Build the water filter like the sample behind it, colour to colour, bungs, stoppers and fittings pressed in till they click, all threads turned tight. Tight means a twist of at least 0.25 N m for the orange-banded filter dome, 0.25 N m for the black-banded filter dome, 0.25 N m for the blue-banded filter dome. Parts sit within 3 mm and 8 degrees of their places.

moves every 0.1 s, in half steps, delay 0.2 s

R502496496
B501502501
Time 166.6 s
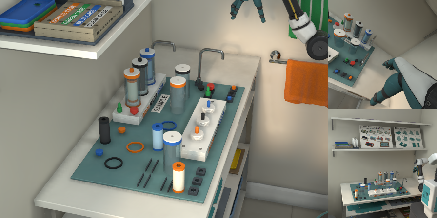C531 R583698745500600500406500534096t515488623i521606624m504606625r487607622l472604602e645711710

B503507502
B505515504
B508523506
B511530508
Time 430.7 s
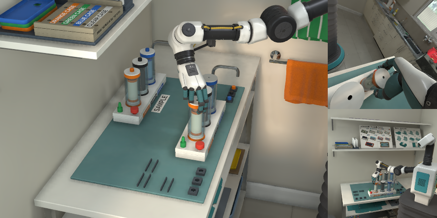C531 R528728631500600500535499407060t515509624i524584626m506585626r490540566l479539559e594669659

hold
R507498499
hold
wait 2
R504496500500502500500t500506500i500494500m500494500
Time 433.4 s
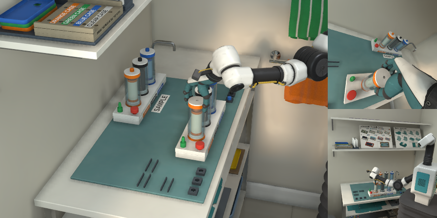C531 R529728631500600499444500583050t514514624i524579625m506579625r490541556l478541551e619693637

R503494497501544498500
R503494497501522498500
hold
hold
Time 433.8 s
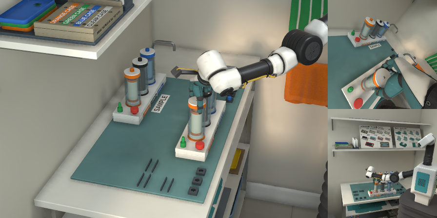C531 R529728631500600500489500599050t514514624i524579625m506579625r490543556l478542551e607675633

hold
Rt503514498i499492499m500492499
R503494497500496500500t499500500i500499500m500499500
R503494497500492500500t500498500i500502500m500502500
R503496497501486498500t500496500i500504500m500504500
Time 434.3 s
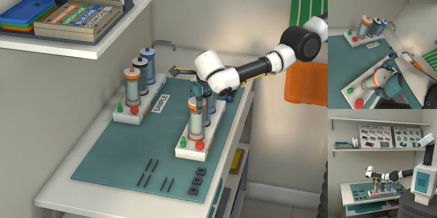C531 R529728631500600500490500599052t514513624i524580625m506580626r490543556l478542551e608676633

R503496497501464498500t500495500i500505500m500505500r500499502l500499501
R503496499500440500500t501496500i500505500m501505500r500497503l501498505
R506498501500420500500t501499500i499501500m501501500r500498506l500499503
R504494500500406500500r500499504l501498506
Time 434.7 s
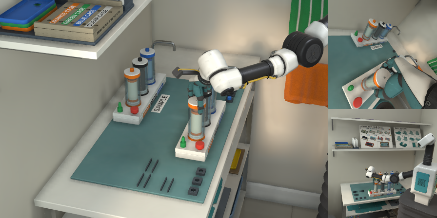C531 R529728631500600500467500595062t514508624i524585626m506585626r490542557l478541552e613685635

R504496500500396500500r500500503
R502496501502390501500r500500502
R502496501501388503500r500500502l500500502
R502494501499390502500r500500502l500500502
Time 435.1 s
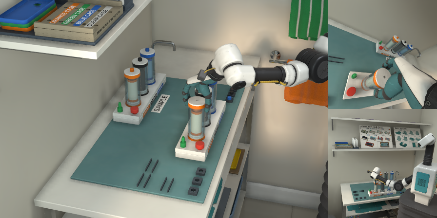C531 R529728631501600500415501552061t515509624i523584626m507585626r490540562l479539558e624700641

R503496499500390500500r500500502
R503496499500388500500r500500502
R502496496500388500500r500500502
R503496499500388500500
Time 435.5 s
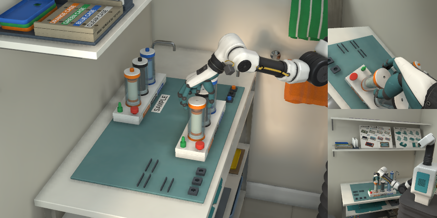C531 R529728631500600500402500480061t515509624i523584626m507585626r490540565l478539560e626706654

R503496499500390500500
R503496499498390499500
R503496499499390497500
R503494499499392497500
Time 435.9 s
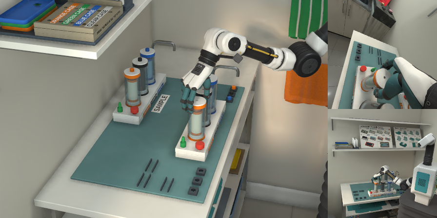C531 R529729631500600501444500417061t515509624i523584626m507585626r490540566l478539560e616701666

R503494499498406499500
R503492499498430499500
R504494500500446500500
R504494500500454500500
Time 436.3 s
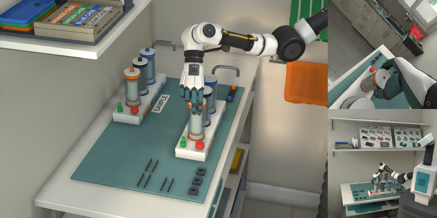C531 R529728631500600500504500400061t515509624i523584626m507585626r490540566l478539560e603686665

R503496499500458500500
R503496499500466500500
R505496498502480501500
hold
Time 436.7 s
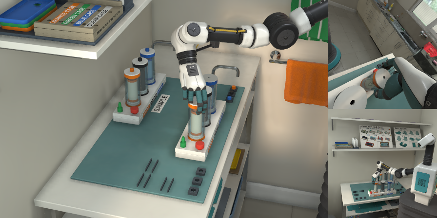C531 R529728631500600500532499405061t515509624i523584626m507585626r490540566l478539560e596672660

hold
hold
R504496502500504500500t500511500i500490500m500489500
R504496500500508500500t500512500i500489500m500488500
